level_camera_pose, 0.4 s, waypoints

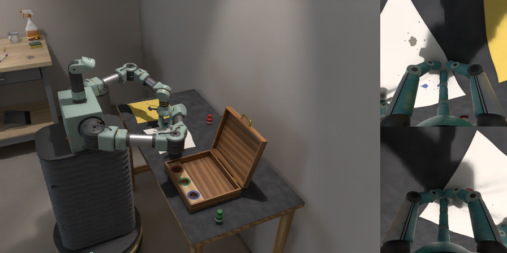R -39 1204 1552, 0 100 0, -39 0 92, 4, tips 0 -9 143, 10 5 142, -8 5 142. L -128 1202 1766, 0 100 0, -39 0 92, 13, tips 0 15 146, 12 -7 145, -12 -7 145. Base. Camera 1217, 1 56 83, 100 -3 0
R490801638500600500461500592004t500500500i500500500m500500500 L468801692500600500461500592013t500500500i500500500m500500500 B500500500

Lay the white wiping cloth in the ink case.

R490801638500600500461500592000t500509499i488493497m510494496 L468801691500600500461500592023t500504501i505497503m495497503
